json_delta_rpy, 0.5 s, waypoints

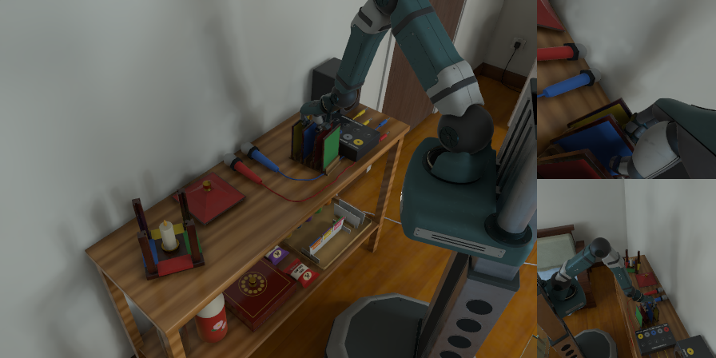R 484 -309 140, -3 -28 -96, 95 -30 6, 17, tips 15 31 124, 24 63 126, 6 62 125. Camera 180 909 1052, 26 -69 -68, -94 -35 -1

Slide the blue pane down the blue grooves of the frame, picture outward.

{"arm": {"position": {"x": 1.6, "y": -0.2, "z": -4.5}, "rotation": {"roll": 0.6, "pitch": 0.0, "yaw": -0.2}, "grip": 0.11, "thumb": {"thumb_x": 0.0, "thumb_y": 5.0, "thumb_z": 0.0}, "index": {"index_x": 0.0, "index_y": -6.0, "index_z": 0.0}, "middle": {"middle_x": 0.0, "middle_y": -5.0, "middle_z": 0.0}}}
